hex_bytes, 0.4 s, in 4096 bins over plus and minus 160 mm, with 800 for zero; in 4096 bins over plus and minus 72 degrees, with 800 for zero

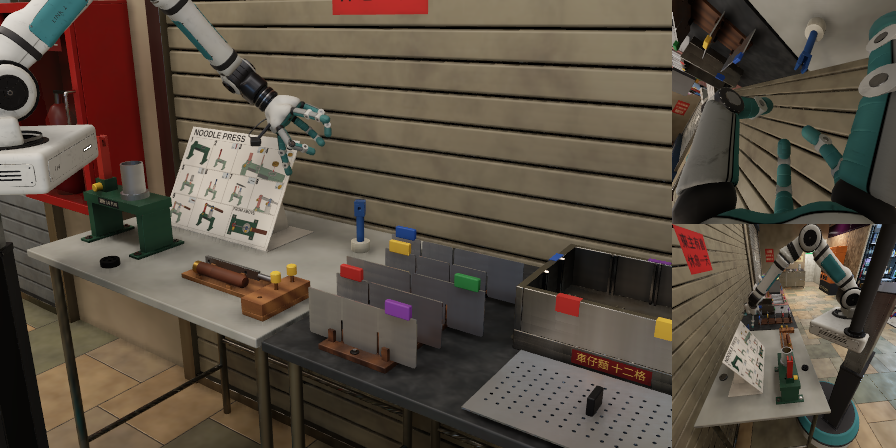R -52 332 1638, 75 64 -17, 48 -35 80, 50, tips 0 -34 145, 111 -36 130, 19 26 146, -19 26 145, -112 -37 130. Base. Camera 615, -1 31 95, 100 2 0

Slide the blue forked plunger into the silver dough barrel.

A9676BC207C17C757BA538007E98188147F57F181E83080D7E283080D7E97F97F5800800800
